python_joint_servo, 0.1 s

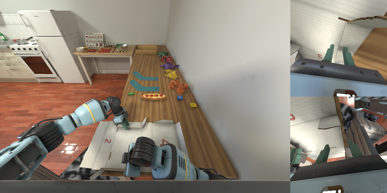R joints 34 5 -63 120 29 -100 -12, 249 82 95, 6 37 -93, -100 4 -5, 60. L joints 68 26 -73 71 84 -79 -53, 484 125 40, -20 -31 -93, 98 -6 -19, 30. Torso joints 505. Base. Head 0 41. Camera 114 0 638, 75 0 -66, 0 -100 0
right.servo_j([0.586, 0.096, -1.098, 2.088, 0.506, -1.752, -0.204])
right.gripper.move(0.060)
left.servo_j([1.191, 0.456, -1.266, 1.237, 1.458, -1.386, -0.924])
left.gripper.move(0.030)
torso.move(0.505)
base.move(0.000, 0.000, 0.000)
head.move(-0.001, 0.720)

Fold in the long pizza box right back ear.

right.servo_j([0.587, 0.096, -1.097, 2.087, 0.507, -1.752, -0.204])
left.servo_j([1.187, 0.453, -1.269, 1.229, 1.457, -1.384, -0.927])
head.move(-0.002, 0.722)
